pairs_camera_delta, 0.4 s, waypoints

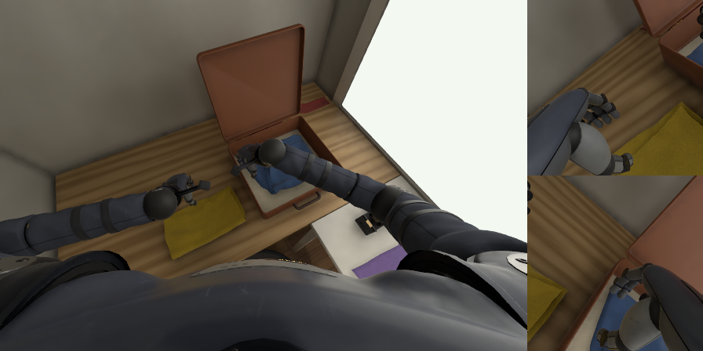R -57 -25 713, -5 52 85, -56 -72 41, 53, tips 15 13 124, 24 81 125, 6 81 125, -10 40 66, -21 39 60. L -243 62 670, 9 45 89, 37 81 -45, 53, tips 15 -13 124, 21 -81 125, 4 -81 125, -13 -81 122, -28 -84 110. Base. Head 0 63. Camera 1587, 0 -45 -89

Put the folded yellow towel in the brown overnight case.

R: position x=-99 y=+55 z=+34 rotation rx=-4.4 ry=+3.3 rz=+0.1 grip=+3 thumb thumb_x=+0 thumb_y=-2 thumb_z=+0 index index_x=+0 index_y=+2 index_z=+0 middle middle_x=+0 middle_y=+2 middle_z=+0 ring ring_x=+0 ring_y=+0 ring_z=-1 little little_x=+0 little_y=+0 little_z=+0 | L: position x=-103 y=+57 z=+34 rotation rx=-5.2 ry=+1.4 rz=-2.7 grip=+2 thumb thumb_x=+0 thumb_y=+2 thumb_z=+0 index index_x=+0 index_y=-2 index_z=+0 middle middle_x=+0 middle_y=-2 middle_z=+0 ring ring_x=+0 ring_y=-2 ring_z=+0 little little_x=+0 little_y=-1 little_z=+0 | base forward=+0 left=+0 turn_left=+0.0
